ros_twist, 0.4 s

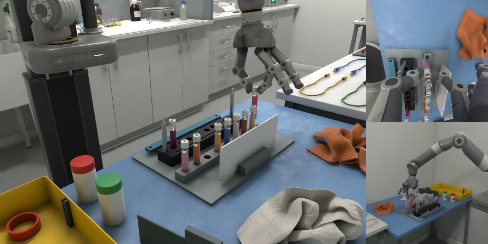R 591 394 154, 14 3 -99, 97 18 14, 13, tips 0 -19 175, 30 116 164, 0 17 177, -30 116 164. Camera 1157 -250 435, -75 51 -42, 57 82 -2

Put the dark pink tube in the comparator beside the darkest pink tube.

twist: {linear: {x: -0.021, y: -0.203, z: 0.006}, angular: {x: 0.00, y: 0.00, z: 0.00}}
gripper: {position: 0.000}
thumb: {thumb_x: 0.000, thumb_y: 0.000, thumb_z: 0.000}
index: {index_x: 0.000, index_y: -0.024, index_z: 0.016}
middle: {middle_x: 0.000, middle_y: 0.000, middle_z: 0.000}
ring: {ring_x: 0.000, ring_y: -0.024, ring_z: 0.016}
